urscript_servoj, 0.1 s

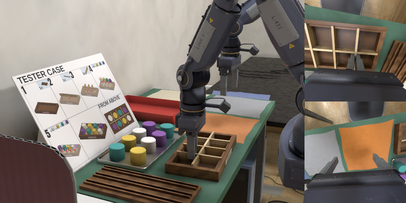R joints -10 24 1 111 -26 52 28, 412 -169 129, 0 0 -100, 0 100 0, 110. L joints -7 30 -12 121 -28 31 29, 381 225 35, 0 0 -100, -14 99 0, 5. Torso joints 495. Base. Camera -7 1102 472, 48 -83 -28, -87 -50 -2
servoj([-0.1756, 0.4121, 0.0152, 1.9419, -0.4495, 0.9077, 0.4904]) # right
rq_move(0) # right
servoj([-0.1195, 0.5286, -0.2074, 2.1137, -0.4935, 0.5410, 0.5135]) # left
rq_move(243) # left
set_torso([0.495])
set_base([0.000, 0.000, 0.0000])

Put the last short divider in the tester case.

servoj([-0.1756, 0.4130, 0.0152, 1.9407, -0.4493, 0.9083, 0.4903]) # right
servoj([-0.1150, 0.5400, -0.2099, 2.1117, -0.4958, 0.5298, 0.5124]) # left
rq_move(254) # left
set_base([0.000, 0.000, -0.0001])
